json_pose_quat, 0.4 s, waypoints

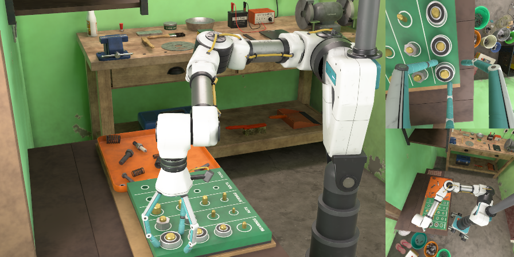R 474 305 58, 0 1 -100, 29 96 1, 71, tips 0 -42 199, 35 20 199, -37 22 199. Base. Camera 401 1334 825, 3 -91 -41, -100 -3 -1
{"arm": {"position": [0.474, 0.305, 0.058], "rotation": [0.001, 0.147, 0.989, 0.003], "gripper": 0.071, "thumb": [0.000, -0.042, 0.199], "index": [0.035, 0.020, 0.199], "middle": [-0.037, 0.022, 0.199]}, "base": [0.000, 0.000, 0.000]}

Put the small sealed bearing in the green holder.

{"arm": {"position": [0.475, 0.302, 0.079], "index": [0.036, 0.021, 0.199], "middle": [-0.037, 0.021, 0.199]}, "base": [0.000, -0.001, 0.000]}
